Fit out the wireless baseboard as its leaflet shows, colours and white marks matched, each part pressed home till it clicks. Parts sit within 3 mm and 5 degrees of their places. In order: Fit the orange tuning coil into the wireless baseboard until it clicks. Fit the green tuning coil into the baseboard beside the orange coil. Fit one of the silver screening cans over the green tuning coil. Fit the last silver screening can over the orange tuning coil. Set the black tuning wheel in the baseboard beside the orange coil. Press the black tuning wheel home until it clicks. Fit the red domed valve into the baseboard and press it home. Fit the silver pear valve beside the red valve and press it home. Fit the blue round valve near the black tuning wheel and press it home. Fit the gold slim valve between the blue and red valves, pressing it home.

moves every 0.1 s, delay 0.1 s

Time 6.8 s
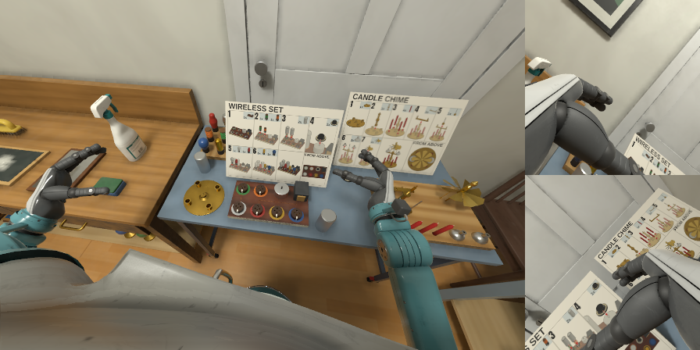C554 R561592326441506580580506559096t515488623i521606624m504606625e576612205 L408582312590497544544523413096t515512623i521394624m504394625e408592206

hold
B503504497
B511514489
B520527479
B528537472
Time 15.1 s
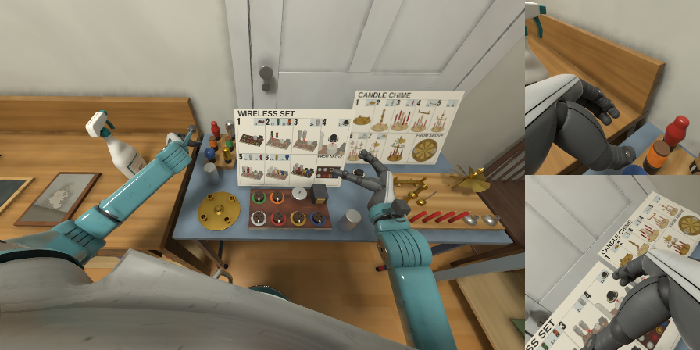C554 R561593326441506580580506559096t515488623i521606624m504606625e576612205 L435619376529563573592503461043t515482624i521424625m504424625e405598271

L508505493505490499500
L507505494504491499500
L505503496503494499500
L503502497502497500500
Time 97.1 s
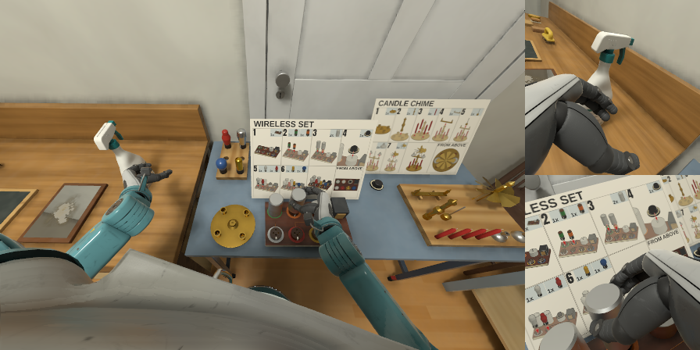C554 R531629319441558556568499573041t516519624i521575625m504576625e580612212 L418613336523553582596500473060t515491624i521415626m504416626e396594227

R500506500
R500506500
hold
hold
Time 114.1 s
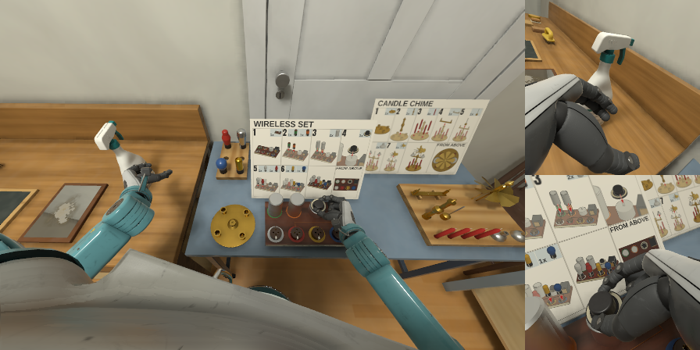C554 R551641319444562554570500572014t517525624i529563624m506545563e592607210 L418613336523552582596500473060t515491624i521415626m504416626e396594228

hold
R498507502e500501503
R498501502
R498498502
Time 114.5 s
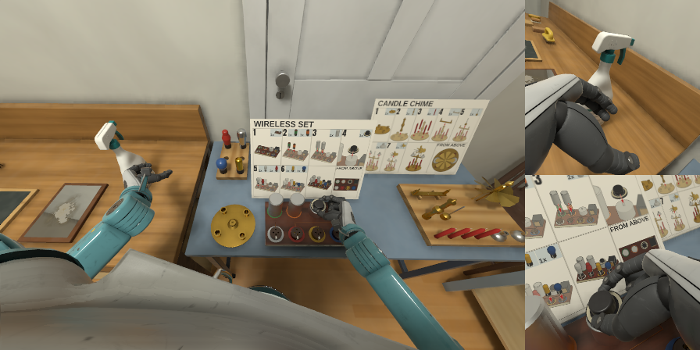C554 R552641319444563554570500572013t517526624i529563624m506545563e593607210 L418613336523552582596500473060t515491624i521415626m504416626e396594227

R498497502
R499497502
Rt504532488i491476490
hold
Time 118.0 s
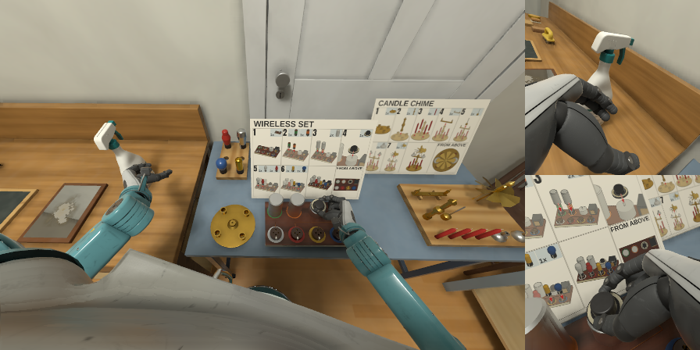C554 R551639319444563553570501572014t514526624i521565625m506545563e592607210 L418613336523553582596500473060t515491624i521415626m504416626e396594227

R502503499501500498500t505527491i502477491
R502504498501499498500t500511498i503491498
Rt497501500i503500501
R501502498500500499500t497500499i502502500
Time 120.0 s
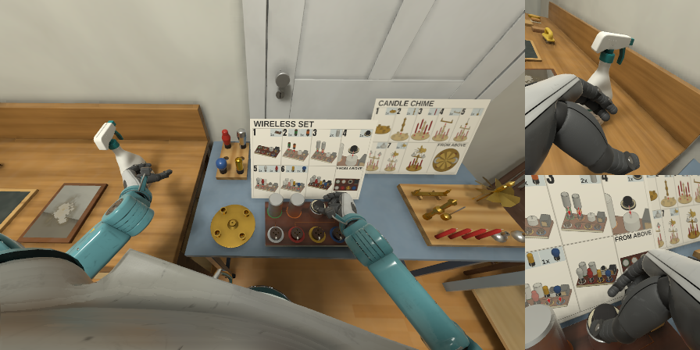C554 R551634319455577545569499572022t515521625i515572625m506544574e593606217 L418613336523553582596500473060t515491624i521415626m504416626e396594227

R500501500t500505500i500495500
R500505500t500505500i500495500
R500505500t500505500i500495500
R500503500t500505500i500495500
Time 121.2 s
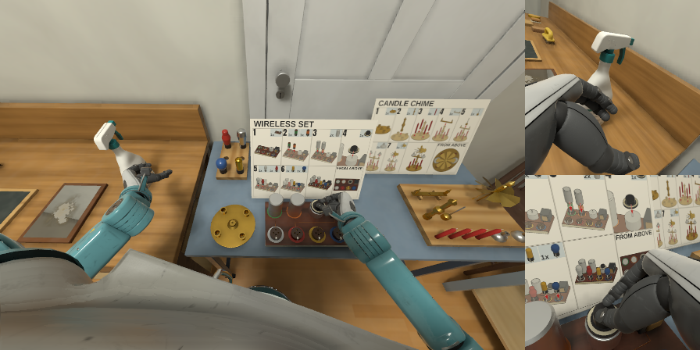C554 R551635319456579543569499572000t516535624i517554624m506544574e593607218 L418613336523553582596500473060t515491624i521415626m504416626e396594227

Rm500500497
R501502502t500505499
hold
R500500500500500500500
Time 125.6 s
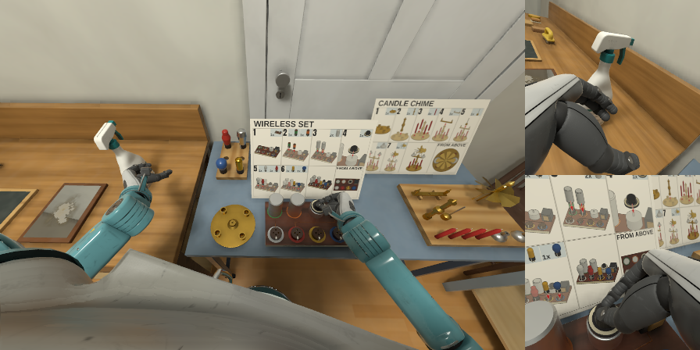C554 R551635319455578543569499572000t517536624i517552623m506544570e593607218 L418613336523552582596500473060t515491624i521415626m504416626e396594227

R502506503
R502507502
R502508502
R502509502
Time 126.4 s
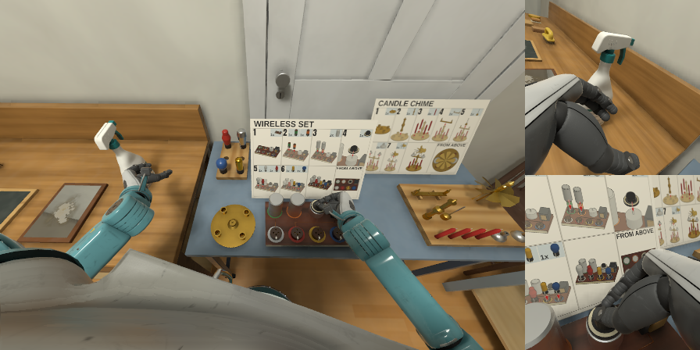C554 R551636320455578543569500572000t520533625i517551623m506544570e593607218 L418613336523552582596500473060t515491624i521415626m504416626e396594227

R501512501
R501513501
R501514501
Rt495510497i499501501
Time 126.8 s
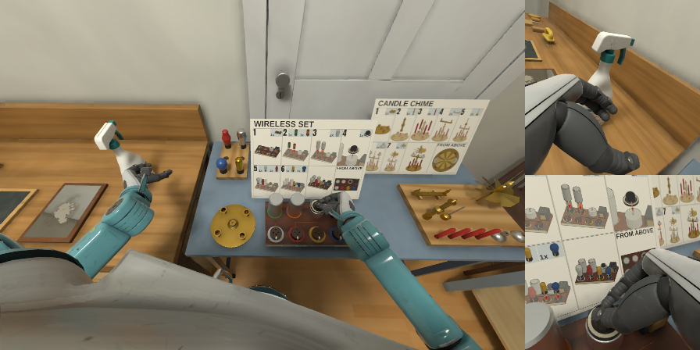C554 R552636321455578544569499572000t521532625i518550622m506544570e593607218 L418613336523552582596500473060t515491624i521415626m504416626e396594227

R500515500t495511497i499500501m500500499
R500516500t495512496i500499500
R500501501499500500500t495514496i500499500m500500498
R500501500
Rt496514496i500497499
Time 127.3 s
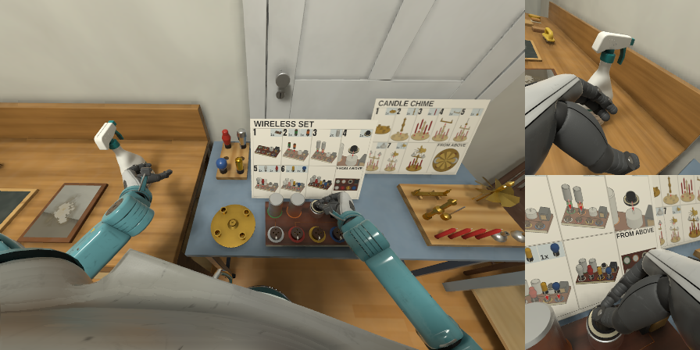C554 R551636320454578543569500572000t519534624i517548622m506544569e592607218 L418613336523553582596500473060t515491624i521415626m504416626e396594227

Rt498514495i501496498m500500499
Rt498514495i501496498m500500499
Rt498515495i501495498m500500498
Rt498516494i501495498
Rt498517494i501494497
Rt498518493i501493497m500500499
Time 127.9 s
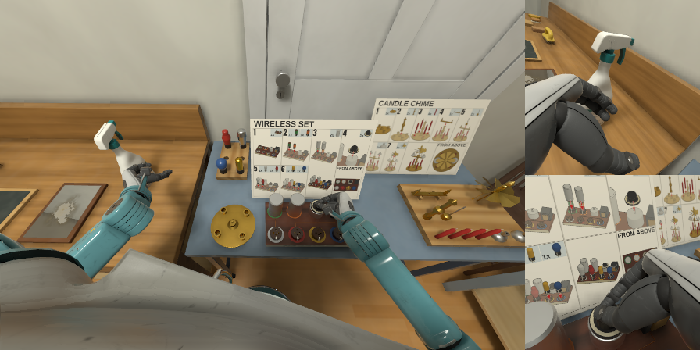C554 R551636320454578543569500572000t520536624i518546621m506544566e592607218 L418613336523553582596500473060t515491624i521415626m504416626e396594227

Rt498519493i501493496m500501499
Rt498519492m500501499
Rt498520492i502492496m500500499
Rt499520491i502492495m500500499
Rt498520491i501491495m500500499
Rt498518492i498493496m500501498
Rt496511496i495502500m500500497
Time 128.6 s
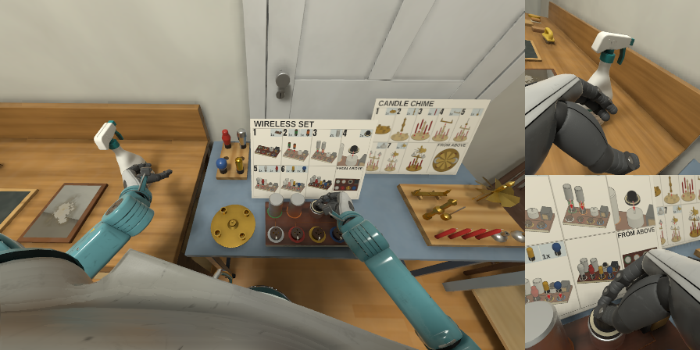C554 R551636320454578543569500572000t520536623i523545621m506545564e592607218 L418613336523553582596500473060t515491624i521415626m504416626e396594227

Rt495496501i495511505m500499510
hold
hold
R505493497498501498500t495496500i497515502 L504503511499504501500t500496500i500504500m500505500
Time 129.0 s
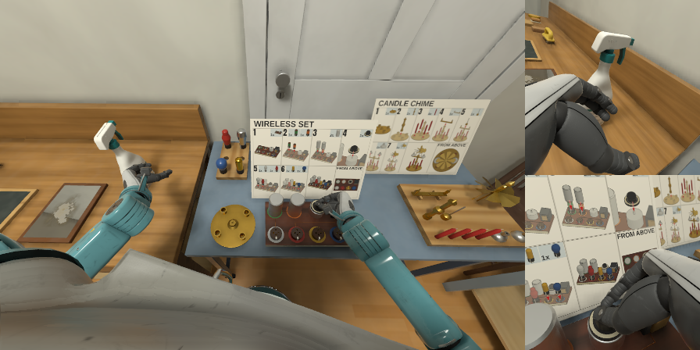C554 R551636320455578544569500572000t519533624i517552624m506543573e592607218 L418613336523553582596500473060t515491624i521415626m504416626e396594227

R508484494t495490500i497523501 L508506523499508501500t500495500
R514479493501504501500t497486499i498522499 L511508534498512502500t500495500i500505500m500505500e488497532
R520482491502507502500t500489500i500512500 L513510539498515503500t500496500i500505500m500505500e485492539
R529485489503511503500i500503500 L514511542498517503500t500496500i500505500e486491542
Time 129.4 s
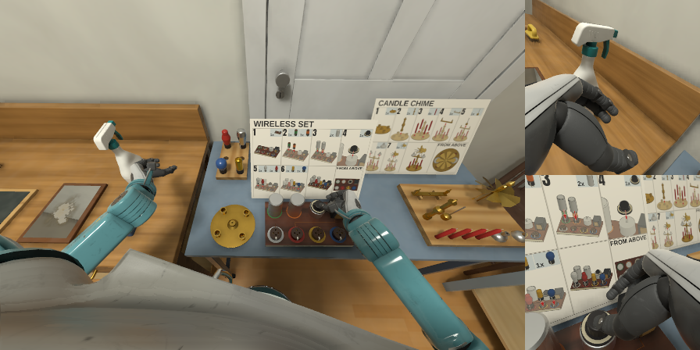C554 R556629318457578545572500569023t514521624i515575625m506544574e595605215 L422615346532555577592501461051t515486624i521420626m504421626e392593239

R536489488505514504500t501499500 L515511544497517503500i500503500m500502500e490491543
R539491487505516504500 L515511544497517503500t501486498i500509499m500505499e493490544
R540490486505517503500 L515511544498517503500t500498500i500502500m500501500e497489544
R539490486506517503500i500499500 L515512544499517503500t500502500i500498500m500499500e500489544
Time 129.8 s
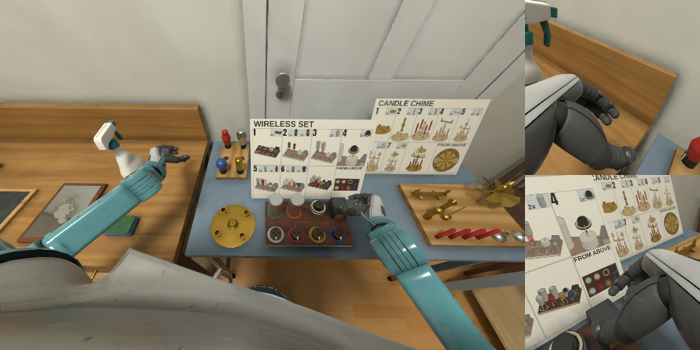C554 R571624313463573558585500553026t515519624i515575626m506544574e598604205 L429620364547559565580503440036t516478624i521428625m504426625e389589257

R539491487506517503500 L515511544499517503500t499506501
R539491487506517502500e501496481 L515510543499516504500
R539490487506517502500 L514509540499515504500
R540490487506516501500 L511508532499512503500
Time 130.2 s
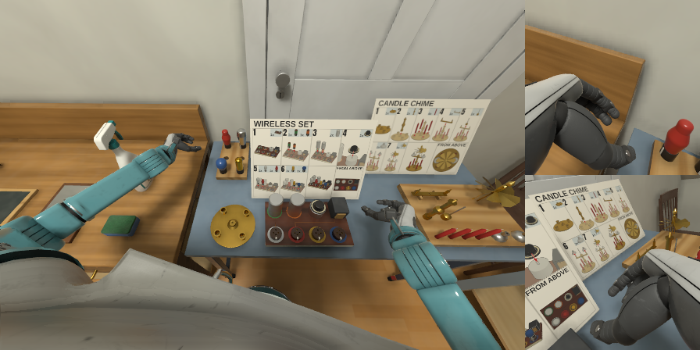C554 R588620308476566572595500531026t515519624i515575626m506544574e598602197 L435625382558563552563506423044t515482625i521424625m504424626e392585275

R539491487507516501500 L508506523499509502500
R537491488507516500500e494500489 L505503512500505501500
R534491489506516500500e495501493
R528493491504513500500 L500500500
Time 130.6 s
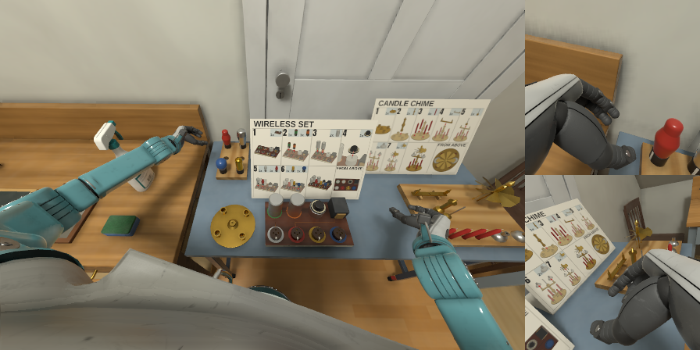C554 R605615303493558581600500509025t515519624i515575626m506544574e597602192 L438627390562564545554507416044t515483625i521424625m504424626e395582282

R521495493503509500500 L500500500
R512497496502505500500
hold
hold
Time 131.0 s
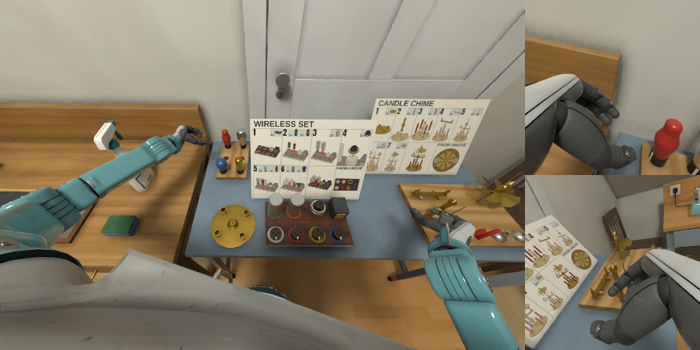C554 R613613301502555584600500497025t515519624i515575626m506544574e595602191 L438627390562564545554507416044t515483625i521424625m504424626e395582282

hold
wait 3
R499501501
hold
R500500500
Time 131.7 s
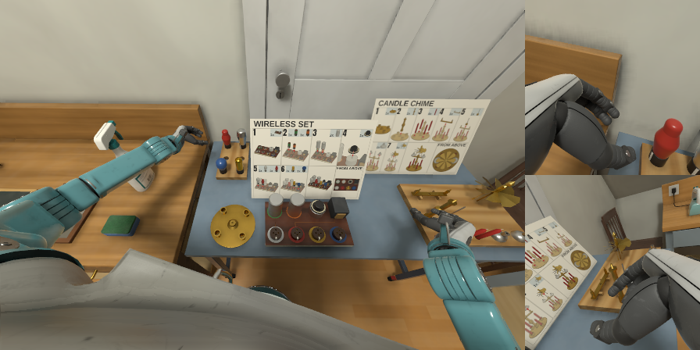C554 R612613301502555584600500497025t515519624i515575626m506544574e595602191 L438627390562564545554507416044t515483625i521424625m504424626e395582282

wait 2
L510509506
L520519512
L527525516
L527525516
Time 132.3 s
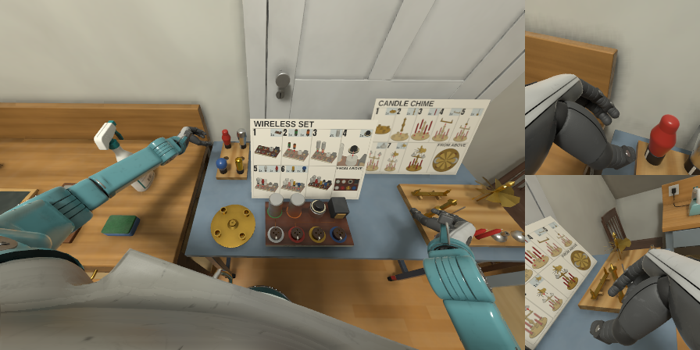C554 R612613301502555584600500497025t515519624i515575626m506544574e595602191 L443632393562564545554506416044t515483625i521424625m504424626e403587286

L524523514
L521520512
L518517511
L516516511500500500500
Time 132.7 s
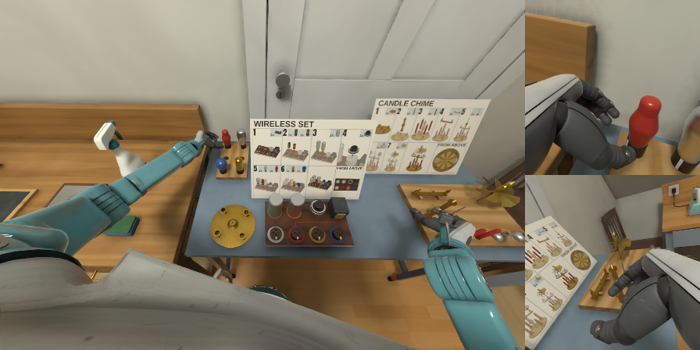C554 R612613301502555584600500497025t515519624i515575626m506544574e595602191 L453642399562564545554507416044t515483625i521424625m504424626e416592292

L514514510
L512511508
L507507504
hold
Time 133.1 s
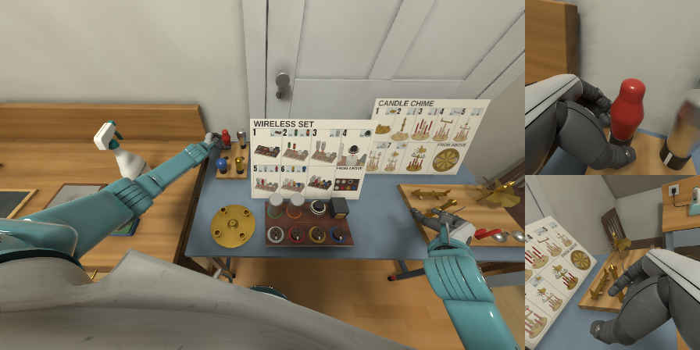C554 R612613301502555584600500497025t515519624i515575626m506544574e595602191 L459647403562564545554507416044t515483625i521424625m504424626e425592296

hold
hold
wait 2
Lt500493500i500506500m500506500
Lt500487500i500511500m500512500
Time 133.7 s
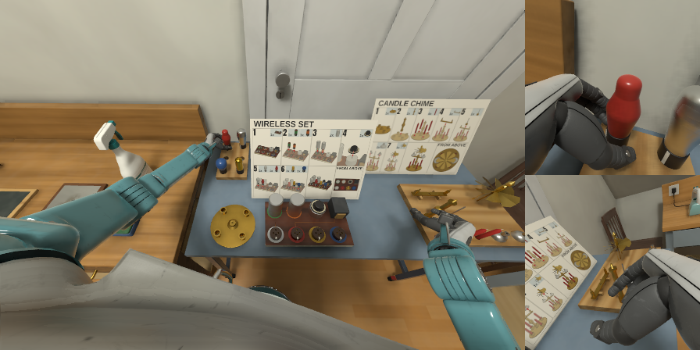C554 R612613301502555584600500497025t515519624i515575626m506544574e595602191 L459647403562564545554507416041t515481625i521425625m504425626e425592296

Lt500486500i500512500m500513500
Lt500497500i500504500m500502500
Lt501493498i500503499m500501499
Lt501484495i500508497m500503497
Lt502477492i500513495m500507496
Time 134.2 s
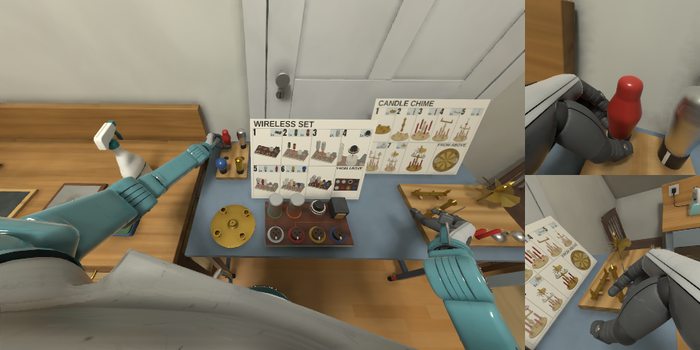C554 R612613301502555584600500497025t515519624i515575626m506544574e595602191 L459647403562564545554507416027t515474625i521432626m504432626e425592296

Lt502479493m500507497
Lt502479493i499515496m500509498
hold
hold
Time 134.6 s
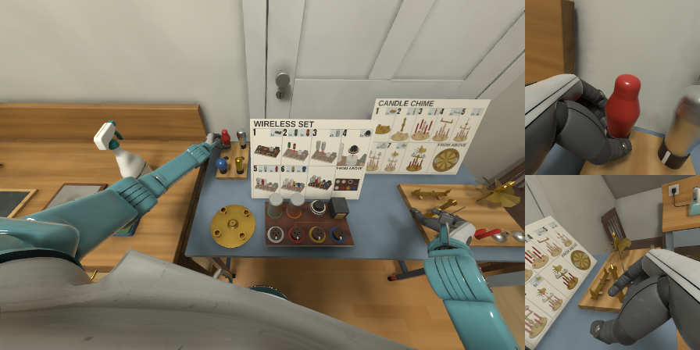C554 R612613301502555584600500497025t515519624i515575626m506544574e595602191 L459647403562564545554507416025t515472624i521432625m504432625e425592296

hold
hold
hold
L499494501
L498488500
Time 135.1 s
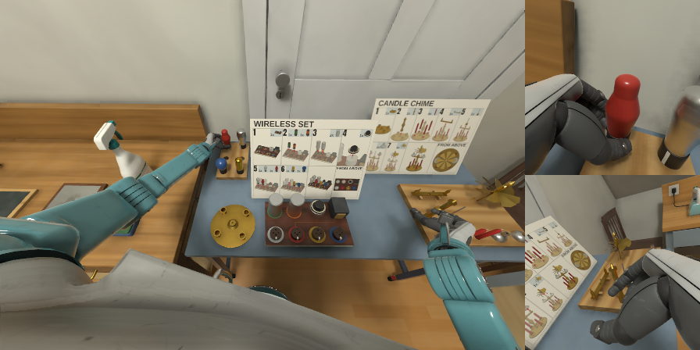C554 R612613301502555584600500497025t515519624i515575626m506544574e595602191 L458647403562564545554507416025t515472624i521432625m504433626e425592296

L499483500
L499481498
L496478492500497500500e480499491
L492477484500493500500e478505482
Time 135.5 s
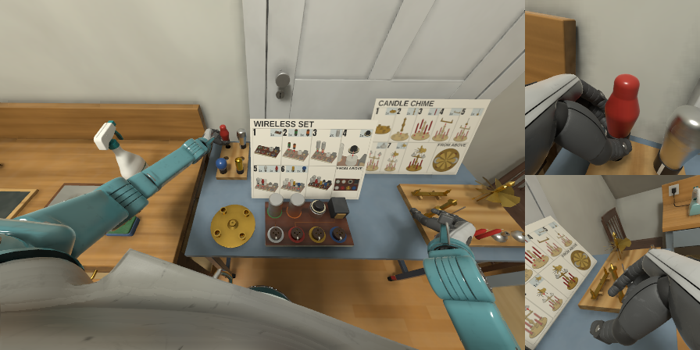C554 R612613301502555584600500497025t515519624i515575626m506544574e595602191 L457639401561564546556507417025t515472624i521432625m504433626e418591293

L487478473500489500500e479513471
L482481465500485500500e482517464
L479483461500482500500e485516462
L479483460500481500500
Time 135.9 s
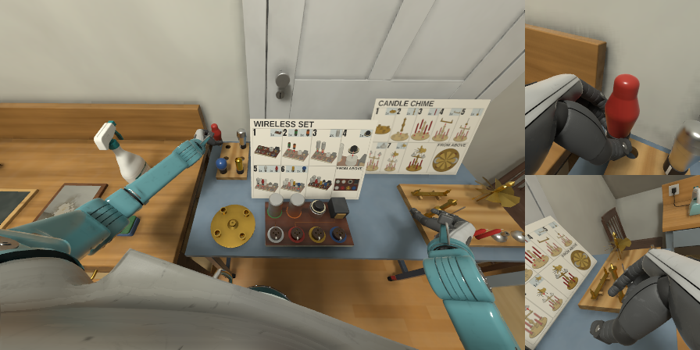C554 R612613301502555584600500497025t515519624i515575626m506544574e595602191 L450630389550565557571507430025t515472624i521432625m504433626e410597279

L479485459500481500500
L479487459499482500500
L480490460499482500500e497509472
L480493461499481501500e500509474
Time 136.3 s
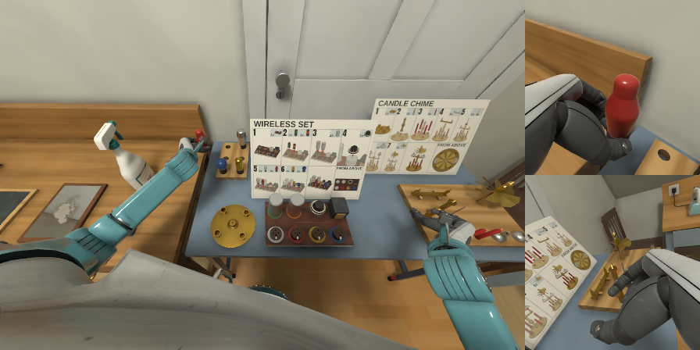C554 R612614301502555584600500497025t515519624i515575626m506544574e595602191 L441624372534565568587506451025t515472624i521432625m504433626e407602266

L480496460500481501500e503509474
L480499460500481500500e505509473
R500500500 L480502460499481500500e507508473
L480505461499481500500e508508474
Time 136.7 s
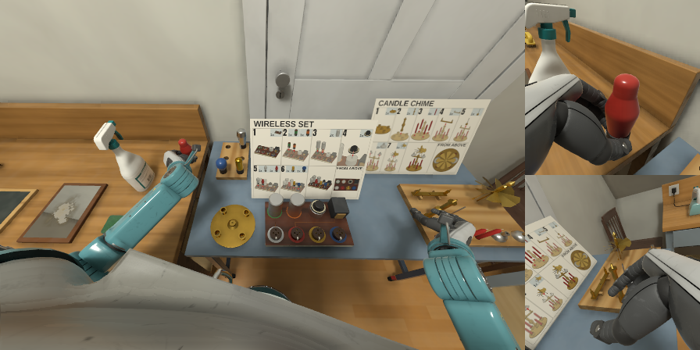C554 R612613301502555584600500497025t515519624i515575626m506544574e595602191 L432623355514565575597506476025t515472624i521432625m504433626e409605255

L481508461499482500500e509507474
L481509461499482500500e509506474
L481509462499482501500e510504476
L482509464499483501500t501479494m501508497e510504478
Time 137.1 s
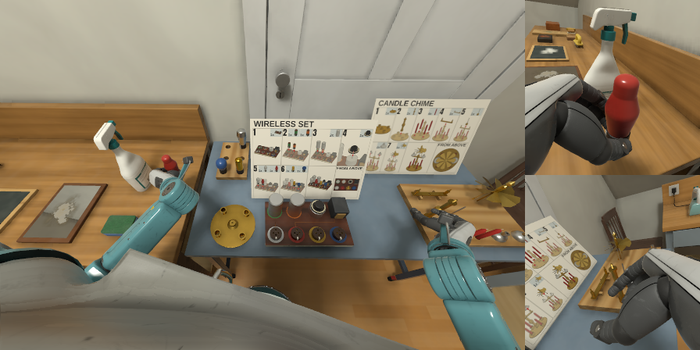C554 R612613301502555584600500497025t515519624i515575626m506544574e595602191 L423625339495565576600506502025t515472624i521432625m504433626e412607244

L486508471499486500500e508503483
L490506479499489500500e506502488
L494504489
hold
